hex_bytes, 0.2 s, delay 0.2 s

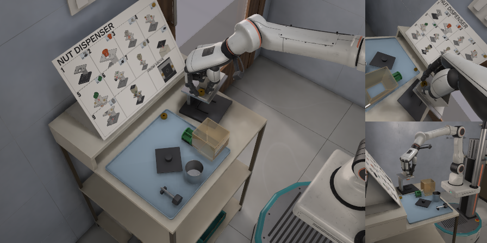R 59 977 842, 1 100 2, -97 1 25, 4, tips 12 47 178, 32 81 178, 10 63 99, -14 59 88, -31 58 79. Camera 1138, 0 81 59, 100 0 0

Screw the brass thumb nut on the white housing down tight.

800800800800800800FFF8158017FE7F0800800800800800800800800800800800
